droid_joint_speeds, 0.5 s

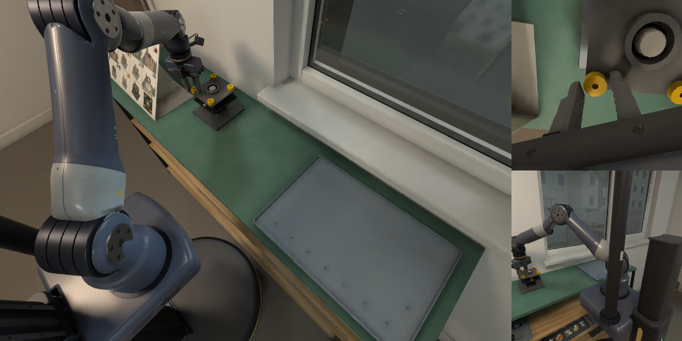R joints -39 58 57 0 66 15, 514 372 121, 0 0 -100, 40 -92 0, 32. Torso joints 557. Base. Camera 208 -304 691, 32 40 -86, 70 -71 -7

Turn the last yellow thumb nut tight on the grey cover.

[-0.01, -0.07, 0.00, 0.00, 0.08, 0.02, 0.55, 0.000, 0.000, 0.000, 0.000]
